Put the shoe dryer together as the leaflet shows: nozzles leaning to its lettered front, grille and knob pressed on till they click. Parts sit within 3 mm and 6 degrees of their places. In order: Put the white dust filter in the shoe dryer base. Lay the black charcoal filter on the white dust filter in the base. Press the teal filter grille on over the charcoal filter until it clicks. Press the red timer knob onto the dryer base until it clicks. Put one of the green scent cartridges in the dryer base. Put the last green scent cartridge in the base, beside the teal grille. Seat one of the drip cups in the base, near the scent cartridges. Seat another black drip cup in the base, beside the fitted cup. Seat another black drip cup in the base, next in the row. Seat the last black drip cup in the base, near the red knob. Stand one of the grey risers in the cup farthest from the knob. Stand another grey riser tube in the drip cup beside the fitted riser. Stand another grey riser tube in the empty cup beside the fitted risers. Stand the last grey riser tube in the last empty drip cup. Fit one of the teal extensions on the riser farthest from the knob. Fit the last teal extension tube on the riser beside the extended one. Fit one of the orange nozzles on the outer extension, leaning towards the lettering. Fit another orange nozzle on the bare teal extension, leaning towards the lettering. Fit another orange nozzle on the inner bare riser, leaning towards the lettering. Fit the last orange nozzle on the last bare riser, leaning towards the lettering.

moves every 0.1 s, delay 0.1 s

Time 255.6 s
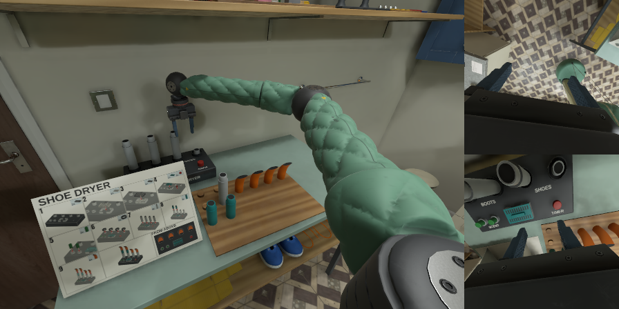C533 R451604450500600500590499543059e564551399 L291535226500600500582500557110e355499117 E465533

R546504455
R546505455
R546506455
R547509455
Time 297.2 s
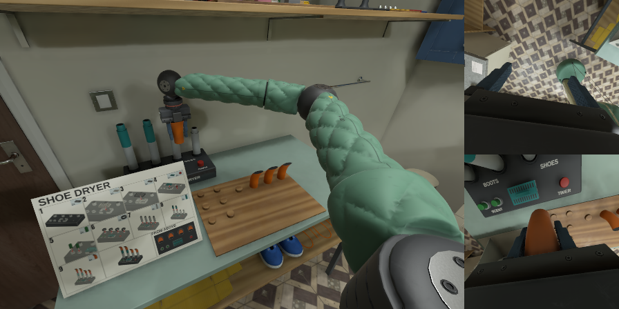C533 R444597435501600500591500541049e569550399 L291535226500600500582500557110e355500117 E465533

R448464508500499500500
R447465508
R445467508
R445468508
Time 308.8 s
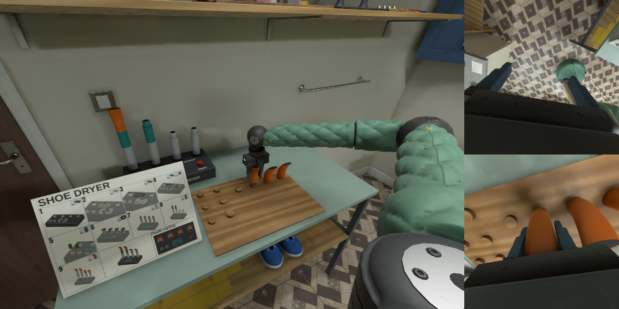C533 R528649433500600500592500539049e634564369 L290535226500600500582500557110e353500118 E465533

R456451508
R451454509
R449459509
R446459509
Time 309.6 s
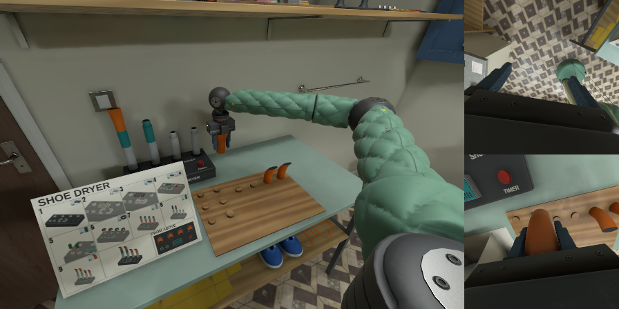C533 R485611441500600499592500540049e597555391 L290535226500600500582500557110e354500117 E465533

R443465511501499500500
R445466510
R444464510
R445466511
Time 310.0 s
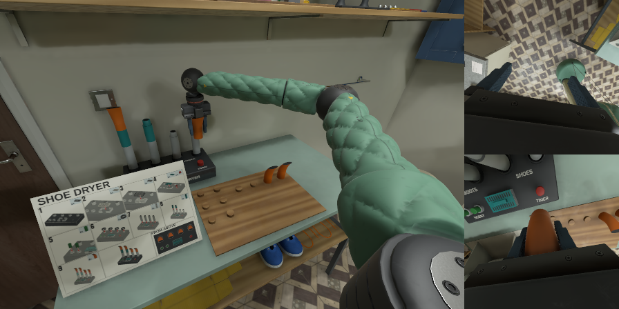C533 R460595447501600500591499541049e573548398 L290535226500600500582500557110e354499117 E465533

R444468511500499501500
R444468511
R444469511
R446473510501500500490
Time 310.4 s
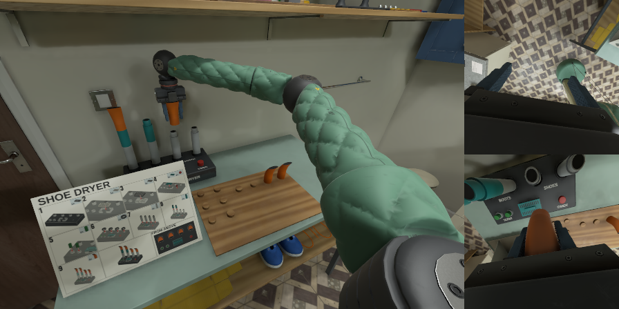C533 R435582452500600499591500542049e546542399 L291535226500600500582500557110e355499117 E465533

R449478510501499500490
R457484509501499500490
R466495507
R476504505
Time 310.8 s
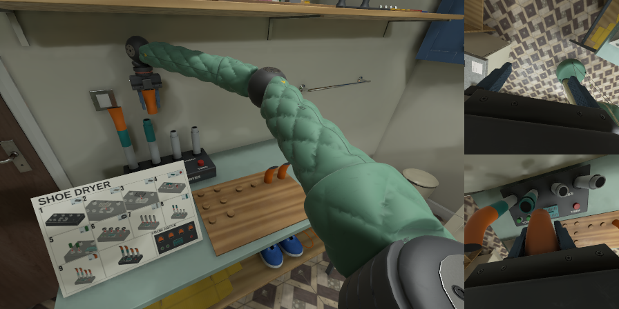C533 R414574456501600499591500542048e523537396 L291535226500600500582500557110e356499117 E465533

R488511504
R498511502
R502507500
hold
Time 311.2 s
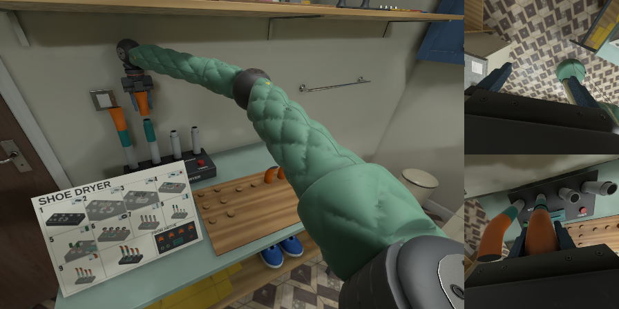C533 R409578458501600500591500542048e519539396 L292535226500600500582500557110e356499117 E465533

hold
hold
hold
hold
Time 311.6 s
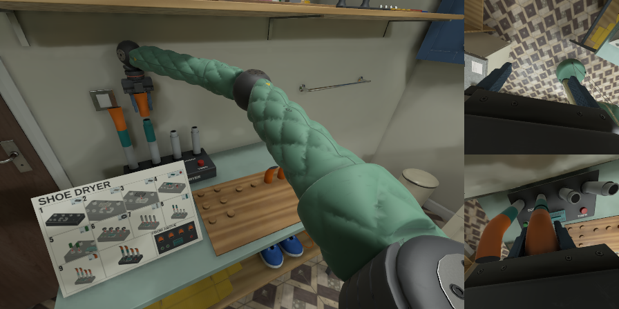C533 R408578457500600500591500542048e519539396 L291535226500600500582500557110e355499117 E465533

R504499500
R505499500
hold
hold
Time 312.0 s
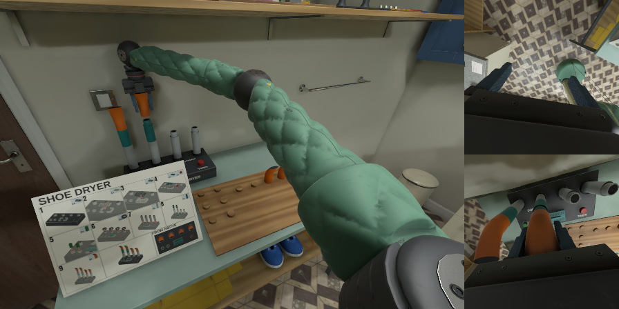C533 R409578458500600500591500542048e520540396 L291535226500600500582500557110e356499117 E465533

hold
R501505499e489503498
R500511498500501501500e490505499
R501513498
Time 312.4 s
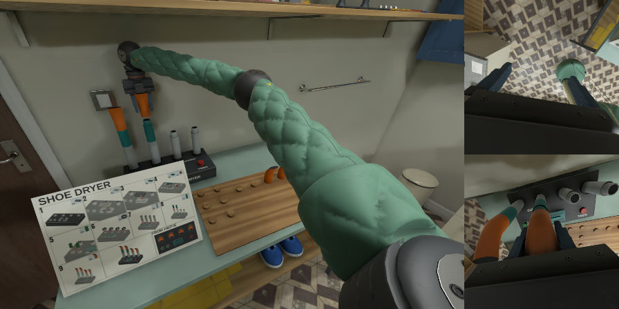C533 R409580458501600500591500542048e520540396 L291535226500600500582500557110e355500117 E465533

R503512499
R502511500
R501511499
R501510499
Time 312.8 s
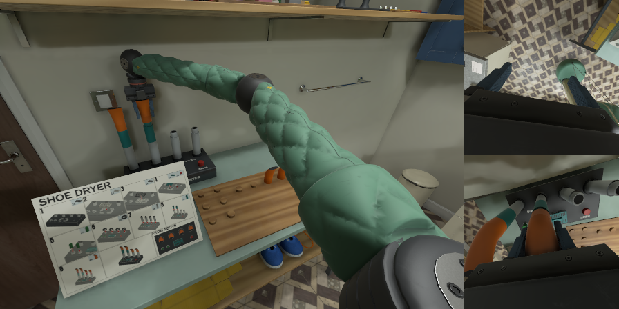C533 R409587457500600500591500542048e521543397 L291535226500600500582500557110e355500117 E465533

R502509499
hold
hold
hold
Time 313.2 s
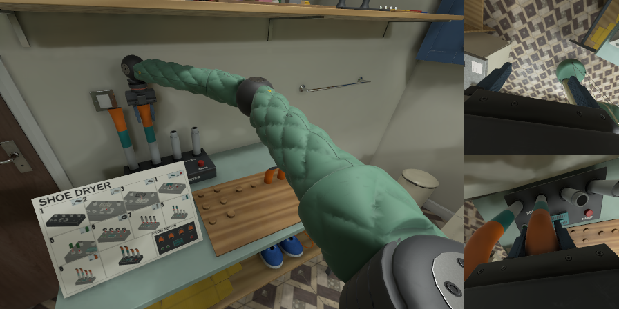C533 R409590457500600500591500542048e521545397 L291535226500600500582500557110e355500117 E465533

R502499500500500500513
hold
hold
R501499499
R501493499
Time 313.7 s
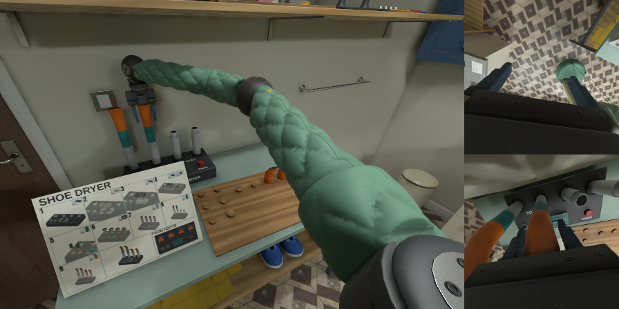C533 R409590457500600500591500542061e521545397 L291535226500600500582500557110e355500117 E465533

R502484499
R502471499
R502459499
R502454499
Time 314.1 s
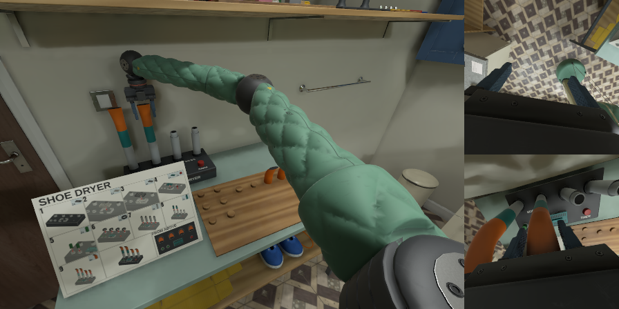C533 R409584457500600500591500542061e521542396 L291535226500600500582500557110e355500117 E465533

R504459500
R512469499
R527479497
R545488496
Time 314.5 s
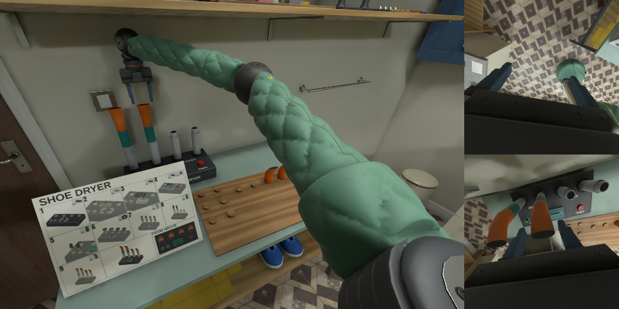C533 R410568457500600500591500542061e520534396 L291536226500600500582500557110e356500117 E465533

R559497494
R565504493
R567508492
R566511492
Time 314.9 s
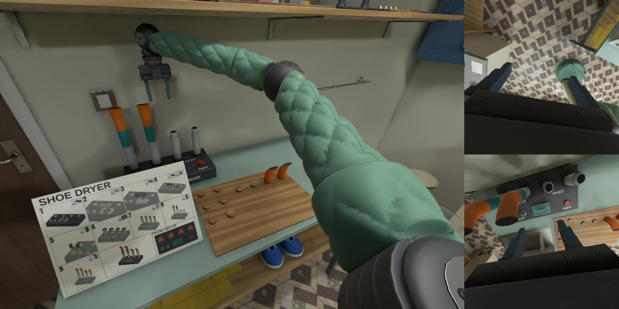C533 R435566454500600500591500542061e552536399 L291535226500600500582500557110e355500117 E465533

R566513492499501500500e558511498
R564514492e555510495
R565515493
R565516493
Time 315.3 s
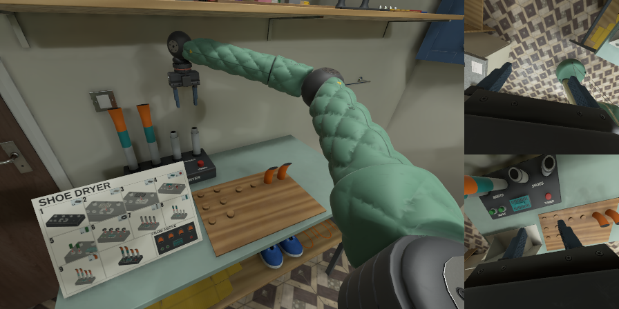C533 R462572450499600500591500541061e579541396 L291536226500600500582500557110e354500117 E465533

R567516493
R565516492500501500500
R564517493
R563518493e547510480
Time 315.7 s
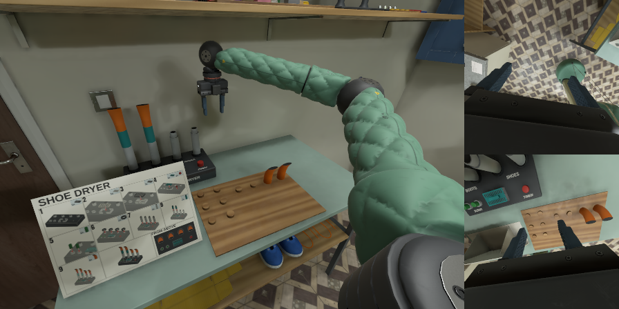C533 R490580447499600501592500540061e605547387 L290535226500600500582500557110e354500117 E465533

R561520493e545509478
R562524493499501499500
R559528493
R557531493
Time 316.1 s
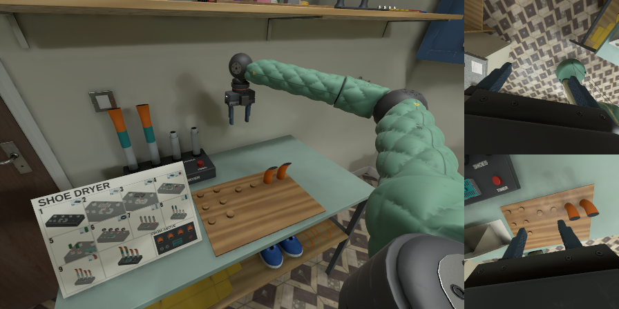C533 R513588444500600500592500539061e620550379 L290536226500600500582500557110e354500118 E465533

R554535494
R550542494
R542547495
R533548496
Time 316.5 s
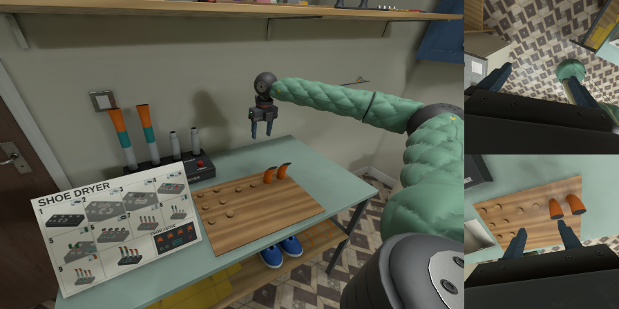C533 R538607441500600500592500539061e640557364 L290535226500600500582500557110e353500118 E465533

R523546497
R514542497
R508535498
R504526499
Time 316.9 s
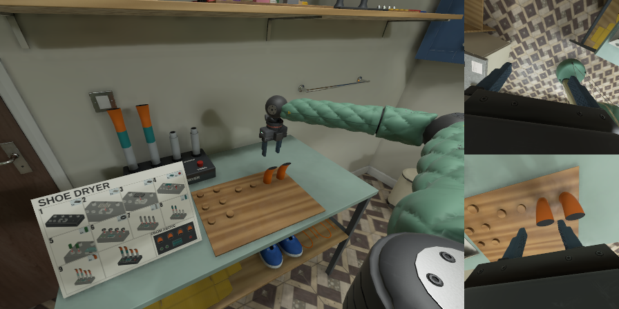C533 R547627440500600499592500539061e644560360 L290535226500600500582500557110e353500118 E465533

R501518499
R500510499
hold
hold
